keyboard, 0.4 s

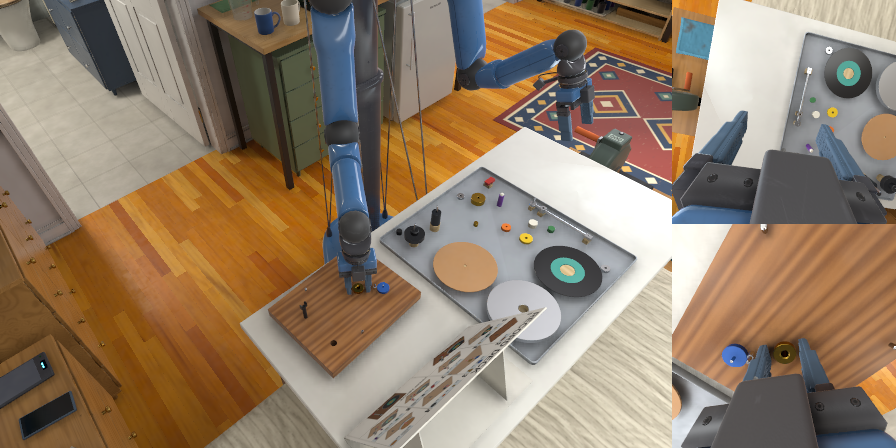R -7 1052 747, 1 100 -5, -100 0 -9, 39. L 605 825 1085, 26 92 -28, -74 0 -67, 94. Base. Camera 1109, -5 73 68, 100 6 0

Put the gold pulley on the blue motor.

R> d2 r19 w1
